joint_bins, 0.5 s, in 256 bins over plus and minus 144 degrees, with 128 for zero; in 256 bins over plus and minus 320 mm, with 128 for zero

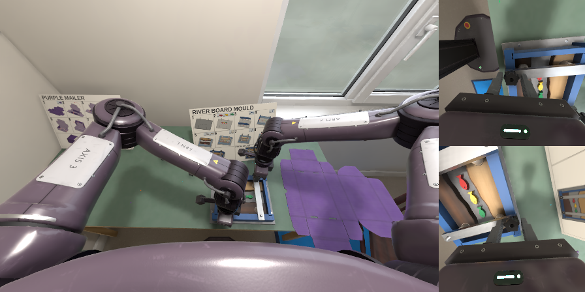R joints 98 36 -125 105 -59 -2 -101, 436 -171 81, 0 0 -100, 98 -21 0, 40. L joints 86 3 -113 114 -70 -13 98, 269 -27 82, 0 0 -100, 98 -19 0, 40. Torso joints 750. Base. Head 0 52. Camera 131 -1 694, 61 0 -79, 0 -100 0

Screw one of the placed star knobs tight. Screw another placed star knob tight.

128 128 128 128 128 128 112 41 128 128 128 128 128 128 144 41 128 128 128 128 128 128
